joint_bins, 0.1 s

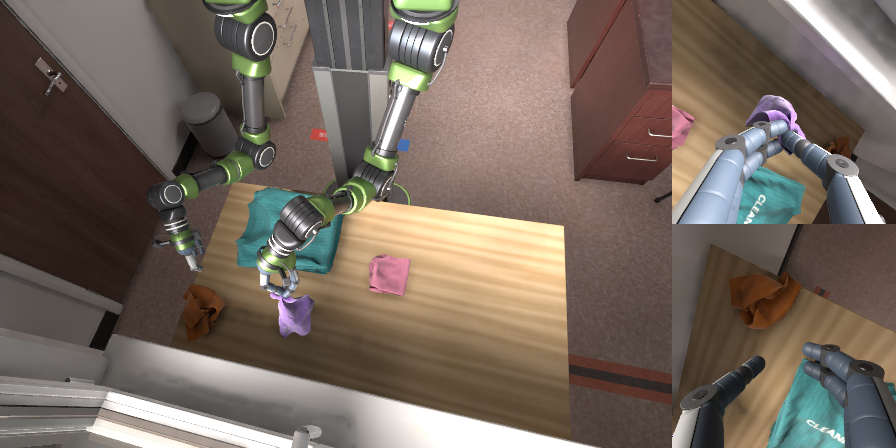R joints 23 14 110 35 -87 134, 581 -355 982, 17 0 -98, -85 -51 -15, 40, tips 0 -29 146, 12 28 147, -12 28 147. L joints -23 30 104 16 -82 144, 654 -32 1105, 36 -1 -93, 50 -84 20, 0, tips 0 5 145, 12 -6 147, -12 -7 147. Torso joints 649. Base. Camera 874 265 2022, -41 -20 -89, -22 97 -11

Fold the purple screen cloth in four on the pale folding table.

128 128 128 128 128 128 81 128 128 128 128 128 128 128 128 128 131 126 136 129 125 129 0 128 128 128 128 128 128 128 128 128 128 128 128 128
